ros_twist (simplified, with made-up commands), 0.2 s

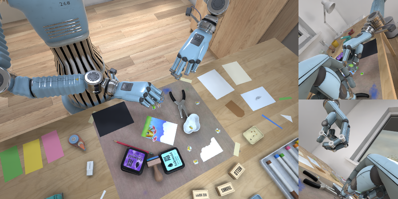R 597 225 59, 37 44 -82, 52 63 58, 0, tips 18 82 126, 19 94 127, 6 71 80, -10 65 58, -22 62 51. L 542 352 118, -2 3 -100, -50 87 4, 12, tips 16 -75 126, 25 -103 128, 7 -103 127, -9 -63 72, -20 -61 63. Camera 880 26 641, -44 26 -86, 44 90 4

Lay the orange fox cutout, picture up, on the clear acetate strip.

right_twist: {linear: {x: 0.196, y: -0.072, z: -0.035}, angular: {x: 0.00, y: 0.00, z: 0.00}}
right_gripper: {position: 0.000}
right_thumb: {thumb_x: 0.000, thumb_y: 0.000, thumb_z: 0.000}
right_index: {index_x: 0.000, index_y: 0.000, index_z: 0.000}
right_middle: {middle_x: 0.000, middle_y: 0.000, middle_z: 0.000}
right_ring: {ring_x: 0.000, ring_y: 0.000, ring_z: 0.000}
right_little: {little_x: 0.000, little_y: 0.000, little_z: 0.000}
left_twist: {linear: {x: 0.000, y: 0.000, z: 0.000}, angular: {x: 0.00, y: 0.00, z: 0.00}}
left_gripper: {position: 0.012}
left_thumb: {thumb_x: 0.000, thumb_y: 0.000, thumb_z: 0.000}
left_index: {index_x: 0.000, index_y: 0.000, index_z: 0.000}
left_middle: {middle_x: 0.000, middle_y: 0.000, middle_z: 0.000}
left_ring: {ring_x: 0.000, ring_y: 0.000, ring_z: 0.000}
left_little: {little_x: 0.000, little_y: 0.000, little_z: 0.000}
